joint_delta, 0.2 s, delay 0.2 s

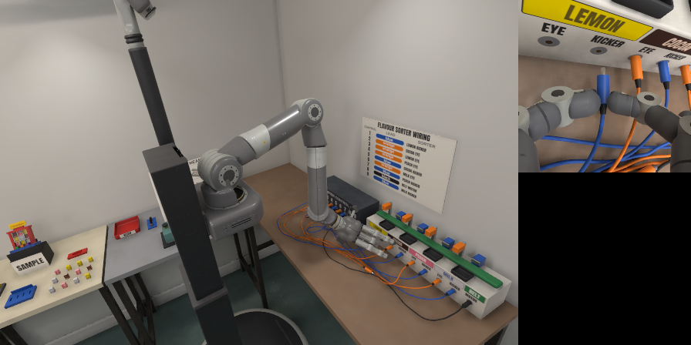R joints -6 71 -14 121 41 -64 91, 581 -181 44, 64 -45 -62, -16 -87 47, 5, tips 0 -16 158, 30 97 176, 0 12 160, -30 95 177. Torso joints 924. Base. Camera -148 -779 882, 36 82 -45, 88 -46 -14

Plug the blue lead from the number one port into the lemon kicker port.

R483481495467517610432495t500506496i500500500m500490494r500501499 B500500500
